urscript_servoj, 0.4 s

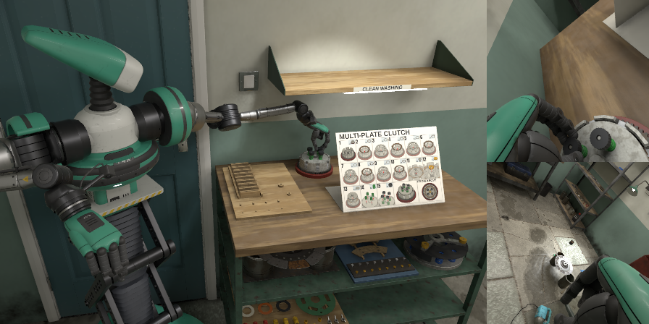R joints 112 71 -98 124 69 -63 48, 485 -202 278, 13 2 -99, 97 21 13, 5, tips 15 32 125, 16 61 126, 7 43 74, -10 40 66, -21 39 59. L joints -32 65 66 43 58 -55 -5, 137 901 103, -1 1 -100, -43 -90 0, 15, tips 17 -31 124, 22 -61 126, 7 -61 125, -10 -43 56, -22 -42 51. Torso joints 315. Base. Camera 1076 -389 801, -67 59 -44, 66 75 0
servoj([1.9591, 1.2401, -1.7043, 2.1728, 1.2036, -1.0923, 0.8322]) # right
rq_move(243) # right
set_thumb([0.015, 0.032, 0.125]) # right
set_index([0.016, 0.061, 0.126]) # right
set_middle([0.007, 0.043, 0.074]) # right
set_ring([-0.010, 0.040, 0.066]) # right
set_little([-0.021, 0.039, 0.059]) # right
servoj([-0.5552, 1.1377, 1.1468, 0.7443, 1.0194, -0.9685, -0.0794]) # left
rq_move(216) # left
set_thumb([0.017, -0.031, 0.124]) # left
set_index([0.022, -0.061, 0.126]) # left
set_middle([0.007, -0.061, 0.125]) # left
set_ring([-0.010, -0.043, 0.056]) # left
set_little([-0.022, -0.042, 0.051]) # left
set_torso([0.315])
set_base([0.000, 0.000, 0.0000])

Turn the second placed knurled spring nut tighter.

servoj([1.9589, 1.2411, -1.7044, 2.1728, 1.2039, -1.0917, 0.8313]) # right
rq_move(242) # right
set_thumb([0.015, 0.033, 0.125]) # right
set_middle([0.006, 0.043, 0.074]) # right
servoj([-0.5564, 1.1384, 1.1532, 0.7407, 1.0237, -0.9721, -0.0928]) # left
rq_move(210) # left
set_thumb([0.017, -0.030, 0.124]) # left
set_index([0.023, -0.062, 0.126]) # left
set_middle([0.007, -0.063, 0.125]) # left
set_ring([-0.011, -0.042, 0.056]) # left
set_little([-0.021, -0.042, 0.051]) # left
set_base([0.000, 0.000, 0.0001])
